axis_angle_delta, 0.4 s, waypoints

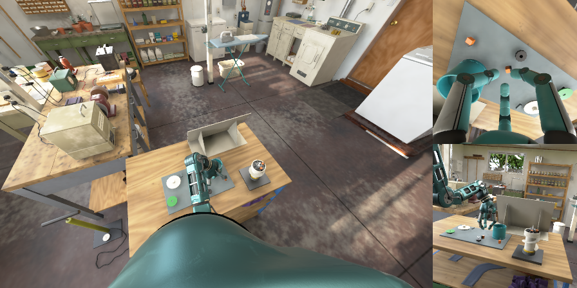R 465 -80 941, -1 1 -100, -17 99 1, 25, tips 0 -21 152, 18 10 152, -18 10 152. Base. Camera 103 -19 1713, 60 -16 -78, -26 -97 0

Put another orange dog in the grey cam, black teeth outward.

position: -0.3 2.1 -2.6; rotation: -0.26 -0.36 0.90 1.4; gripper: 2.5; index: 0.0 0.0 0.0; middle: 0.0 0.0 0.0
